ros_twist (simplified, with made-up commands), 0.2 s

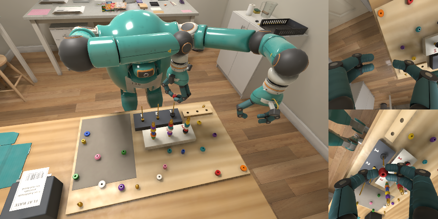R 376 91 155, 0 0 -100, 80 61 0, 12, tips 0 -17 130, 12 12 130, -12 12 131. L 557 331 172, 0 2 -100, -42 -91 -1, 37, tips 0 28 129, 12 -26 131, -12 -26 130. Base. Camera 840 -95 622, -65 20 -74, 24 97 5

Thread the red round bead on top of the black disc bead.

right_twist: {linear: {x: 0.003, y: 0.000, z: -0.067}, angular: {x: 0.00, y: 0.00, z: 0.00}}
right_gripper: {position: 0.008}
right_thumb: {thumb_x: 0.000, thumb_y: 0.000, thumb_z: 0.000}
right_index: {index_x: 0.000, index_y: 0.000, index_z: 0.000}
right_middle: {middle_x: 0.000, middle_y: 0.000, middle_z: 0.000}
left_twist: {linear: {x: 0.000, y: 0.000, z: 0.000}, angular: {x: 0.00, y: 0.00, z: 0.00}}
left_gripper: {position: 0.037}
left_thumb: {thumb_x: 0.000, thumb_y: 0.000, thumb_z: 0.000}
left_index: {index_x: 0.000, index_y: 0.000, index_z: 0.000}
left_middle: {middle_x: 0.000, middle_y: 0.000, middle_z: 0.000}
cmd_vel: {linear: {x: 0.000, y: 0.000}, angular: {z: 0.00}}
